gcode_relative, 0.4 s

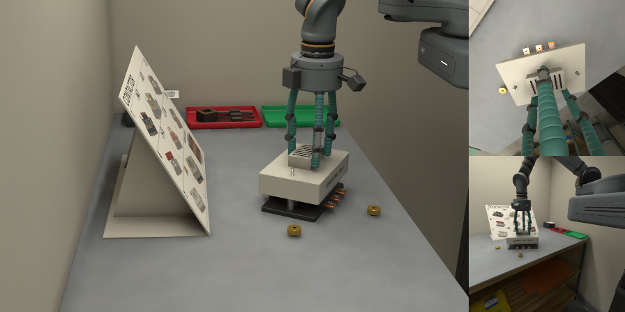R 452 207 953, 0 0 -100, -1 -100 0, 68. Base. Camera 722 1446 1427, -9 -93 -36, -100 9 1

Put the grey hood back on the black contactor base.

G91 G1 X0.0 Y0.0 Z0.0 A0.0 B0.0 C0.0 S81.8
